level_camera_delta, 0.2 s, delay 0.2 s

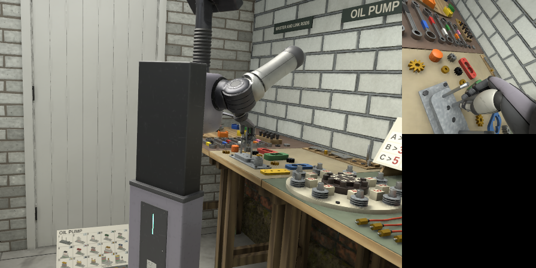R 214 267 1527, 1 100 1, 77 -1 64, 2, tips 12 33 105, 17 48 106, 3 47 106, -10 42 102. Base. Camera 1203, 1 16 99, 100 -6 0

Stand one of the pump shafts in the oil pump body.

R500509499500500500498t501509497i499493498m501498499r500501500 B500500500
